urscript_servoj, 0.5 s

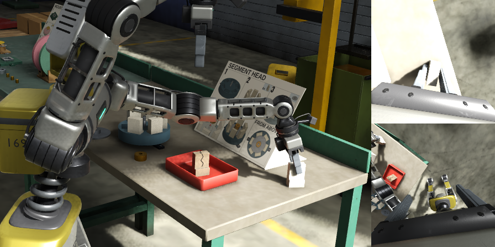R joints 157 -1 -119 63 -20 104 -126, 341 18 485, 0 0 -100, 0 -100 0, 110. L joints 66 29 -42 41 46 -78 10, 653 376 61, 31 5 -95, 15 -99 0, 29. Torso joints 432. Base. Camera 364 -1327 798, -4 94 -34, 100 5 4
servoj([2.7451, -0.0118, -2.0759, 1.1037, -0.3499, 1.8129, -2.1971]) # right
rq_move(0) # right
servoj([1.1603, 0.5063, -0.7267, 0.7134, 0.8080, -1.3590, 0.1705]) # left
rq_move(188) # left
set_torso([0.432])
set_base([0.000, 0.000, 0.0000])

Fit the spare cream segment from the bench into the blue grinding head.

servoj([2.7468, -0.0098, -2.0755, 1.1072, -0.3496, 1.8117, -2.1963]) # right
servoj([1.1847, 0.5169, -0.7217, 0.7439, 0.8079, -1.4059, 0.1798]) # left
rq_move(232) # left
set_base([0.000, 0.000, -0.0002])
